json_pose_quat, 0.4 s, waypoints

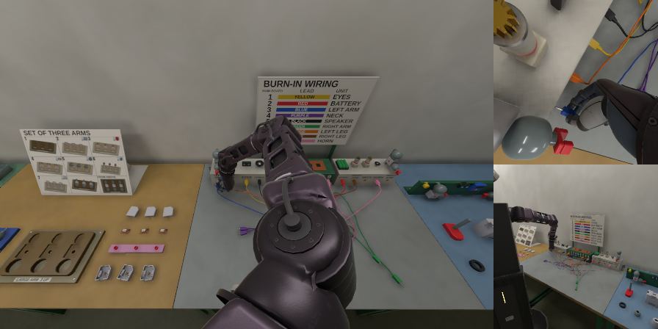R 449 -441 53, 67 27 -69, -69 -14 -71, 7, tips 12 29 104, 20 47 106, 5 49 104, -9 36 47, -18 35 43. Base. Head -60 46. Camera 91 -73 713, 35 -60 -72, -87 -50 0
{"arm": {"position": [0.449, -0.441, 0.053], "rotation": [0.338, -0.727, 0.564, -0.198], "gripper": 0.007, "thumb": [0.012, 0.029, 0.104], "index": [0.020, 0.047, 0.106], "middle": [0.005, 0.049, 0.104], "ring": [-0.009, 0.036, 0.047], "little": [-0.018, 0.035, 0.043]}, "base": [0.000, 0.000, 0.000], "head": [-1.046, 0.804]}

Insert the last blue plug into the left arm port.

{"arm": {"position": [0.454, -0.449, 0.049], "rotation": [0.336, -0.729, 0.561, -0.202], "gripper": 0.000, "thumb": [0.015, 0.041, 0.100], "index": [0.019, 0.039, 0.103], "middle": [0.005, 0.044, 0.102], "ring": [-0.009, 0.035, 0.047], "little": [-0.018, 0.034, 0.044]}, "head": [-1.044, 0.805]}
